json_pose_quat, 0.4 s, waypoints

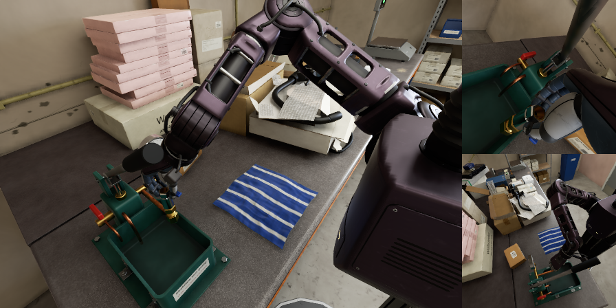R 464 102 210, -1 0 -100, 97 23 0, 22, tips 12 22 105, 18 57 105, 3 56 105, -10 55 102, -23 57 92. Camera 149 294 571, 45 -65 -62, -84 -54 -4
{"arm": {"position": [0.464, 0.102, 0.210], "rotation": [0.004, -0.619, -0.786, 0.000], "gripper": 0.022, "thumb": [0.012, 0.022, 0.105], "index": [0.018, 0.057, 0.105], "middle": [0.003, 0.056, 0.105], "ring": [-0.010, 0.055, 0.102], "little": [-0.023, 0.057, 0.092]}}

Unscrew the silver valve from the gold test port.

{"arm": {"position": [0.464, 0.103, 0.211], "rotation": [0.001, -0.697, -0.717, -0.001], "gripper": 0.005, "thumb": [0.013, 0.031, 0.103], "index": [0.018, 0.053, 0.105], "middle": [0.003, 0.053, 0.105], "ring": [-0.010, 0.050, 0.102], "little": [-0.023, 0.052, 0.092]}}
